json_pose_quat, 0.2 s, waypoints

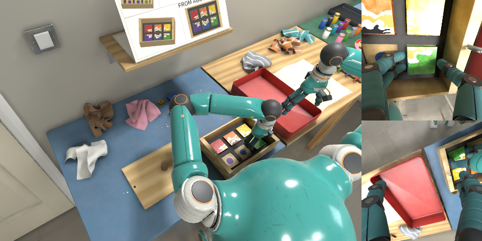R 351 -264 197, 0 0 -100, 0 100 0, 126, tips 0 -75 146, 12 74 147, -12 74 147. L 335 -123 35, 11 -14 -98, 32 -93 17, 56, tips 0 36 146, 12 -37 147, -12 -37 146. Base. Camera -121 359 862, 60 -19 -78, -26 -97 3
{"right": {"position": [0.351, -0.264, 0.197], "rotation": [0.001, 0.000, 1.000, 0.000], "gripper": 0.126, "thumb": [0.000, -0.075, 0.146], "index": [0.012, 0.074, 0.147], "middle": [-0.012, 0.074, 0.147]}, "left": {"position": [0.335, -0.123, 0.035], "rotation": [0.080, 0.982, 0.169, 0.040], "gripper": 0.056, "thumb": [0.000, 0.036, 0.146], "index": [0.012, -0.037, 0.147], "middle": [-0.012, -0.037, 0.146]}, "base": [0.000, 0.000, 0.000]}

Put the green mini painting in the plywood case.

{"left": {"position": [0.335, -0.123, 0.034], "gripper": 0.060, "thumb": [0.000, 0.039, 0.145], "index": [0.012, -0.038, 0.147], "middle": [-0.012, -0.039, 0.147]}}
